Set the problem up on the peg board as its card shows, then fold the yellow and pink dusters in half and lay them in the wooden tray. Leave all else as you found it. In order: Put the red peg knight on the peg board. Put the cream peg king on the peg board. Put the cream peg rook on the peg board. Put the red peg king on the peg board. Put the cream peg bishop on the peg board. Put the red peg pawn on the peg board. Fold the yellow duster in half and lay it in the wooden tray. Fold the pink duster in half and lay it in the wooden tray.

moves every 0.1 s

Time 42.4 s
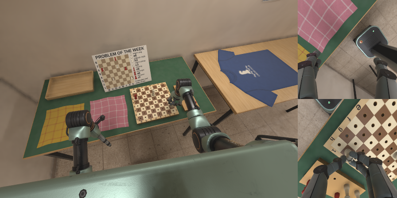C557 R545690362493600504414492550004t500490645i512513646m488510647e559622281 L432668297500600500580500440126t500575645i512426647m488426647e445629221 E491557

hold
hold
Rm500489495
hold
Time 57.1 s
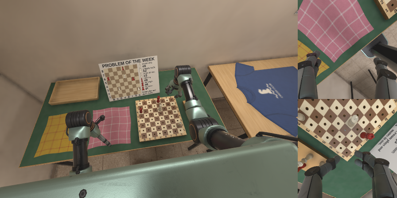C557 R545673370494600506420492559034t500474646i512525646m488525647e555618288 L432668297500600500580500440126t500575645i512426647m488426647e444629221 E491557

R558499494499500500500
R556499494
R556498495499500499500
R547499495
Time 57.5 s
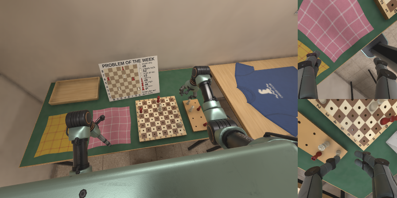C557 R565673369494600505420492559034t500474646i512525646m488525647e573617286 L432668297500600500580500440126t500575645i512426647m488426647e444629221 E491557

R538500495
R522499497
R508498499
R501499499
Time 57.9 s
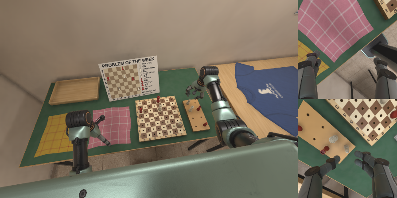C557 R576673368494600504420493559034t500474646i512525646m488525647e580616286 L432668297500600500580500440126t500575645i512426647m488426647e444629221 E491557

hold
hold
hold
R500511499
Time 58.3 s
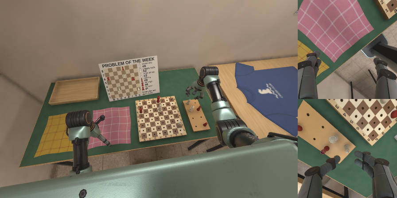C557 R576673368495600505420493559034t500474646i512525646m488525647e581616285 L432668297500600500580500440126t500575645i512426647m488426647e444629221 E491557

R501523500499500500500
R500529500
R499528500
R499524499
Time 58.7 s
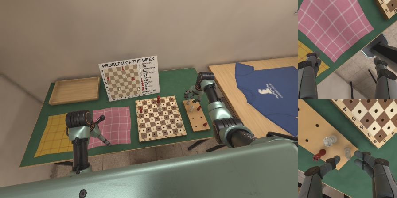C557 R577686368494600503420494560034t500474646i512525646m488525647e578616287 L432668297500600500580500440126t500575645i512426647m488426647e444629221 E491557

R500517499
R500508499
R500502499
hold
Rt500505500i500496500m500496500
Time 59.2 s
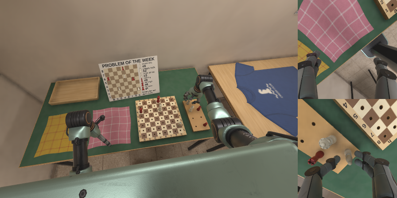C557 R577689368495600504420494559034t500474646i512525646m488525647e577616288 L432668297500600500580500440126t500575645i512426647m488426647e444629221 E491557

Ri500495500m500495500
Rt500505500m500495500
Rt500505500i500495500m500495500
Rt500505500i500495500m500495500
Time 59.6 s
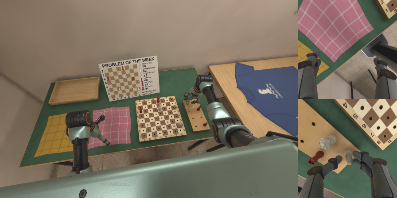C557 R577689368495600504420494560025t500479646i512521646m488521647e577616288 L432668297500600500580500440126t500575645i512426647m488426647e444629221 E491557

Rt500505500m500495500
Rt500505500i500495500m500495500
Rt500505500i500495500m500495500
Rt500505500m500495500
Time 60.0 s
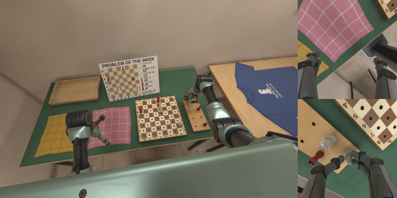C557 R577689368495600504420494560012t500486646i512515646m488515647e577616288 L432668297500600500580500440126t500575645i512426647m488426647e444629221 E491557

Rt500505500i500495500m500495500
R499497499t500501500i500495500m500499500
R499491499t500506497i500496498m500495498
R500484499t500512494i500492496m500491496
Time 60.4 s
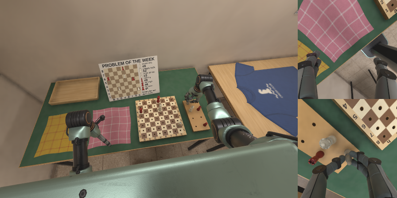C557 R577689368495600503420494560009t500487646i512512647m488513647e577616287 L432668297500600500580500440126t500575645i512426647m488426647e444629221 E491557

R500477499t500515492i500491495m500489495
R500472498t500511495i500493497m500492496
R500462499m500492497
R498454499i500492497
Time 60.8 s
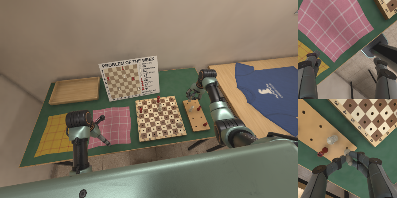C557 R577679368495600504420494560005t500489645i512512646m488512646e580616286 L432668297500600500580500440126t500575645i512426647m488426647e444629221 E491557

R487455496t500512496i500491497m500491497
R475462492t500513494i500490496m500489496
R461476488t500515493i500488495m500488495
R453491486t500514493
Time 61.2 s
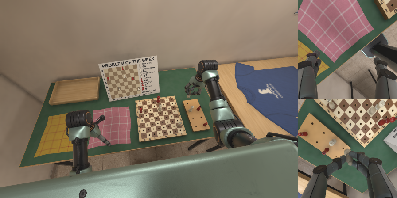C557 R567661365495600504420493559005t500490645i512512646m488511646e577617285 L432667297500600500580500440126t500575645i512426647m488426647e444629221 E491557

R449498485
R448499485
R449499485
R453499486
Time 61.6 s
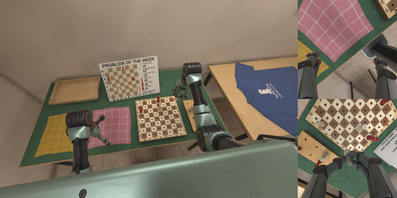C557 R549661360495600504420494559005t500490645i512512646m488511646e560622281 L432668297500600500580500440126t500575645i512426647m488426647e445629221 E491557

R460499487
R470499490
R486499495
R496499498
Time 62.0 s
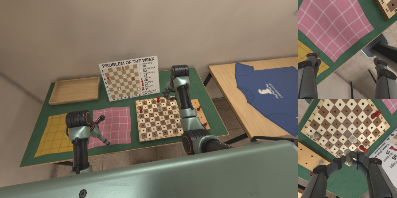C557 R533661356495600504420494560005t500490645i512512646m488511646e548623278 L432668297500600500580500440126t500575645i512426647m488426647e445629221 E491557

hold
hold
hold
hold
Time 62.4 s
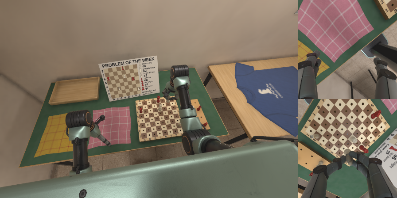C557 R533661356495600503420494560005t500490645i512512646m488511646e548623278 L432668297500600500580500440126t500575645i512426647m488426647e445629221 E491557

B498503500
B491512500
B481524500
B472534499
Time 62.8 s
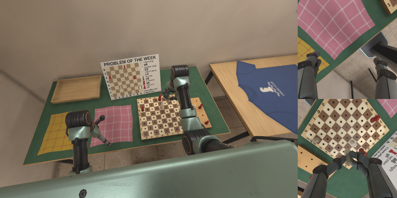C557 R532661354494600503420494560005t500490645i512512646m488511646e548623277 L431667295499600499580500440126t500575645i512426647m488426647e444629220 E491557

B466542499
B464544500
B465543500
B470537499
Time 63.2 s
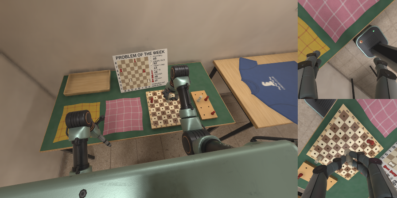C557 R534660356495600504420494559005t500490645i512512646m488511646e549623279 L432668297500600500580500440126t500575645i512426647m488426647e446629222 E491557

B479527499
B488515500
R504502503
hold
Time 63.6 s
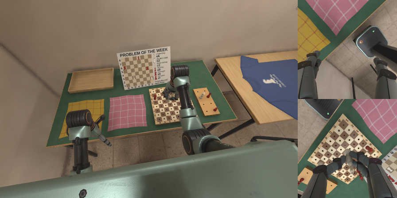C557 R534660357495600504420494560005t500490645i512512646m488511646e549623279 L433668297500600500580500440126t500575645i512426647m488426647e446629222 E491557

hold
hold
hold
hold
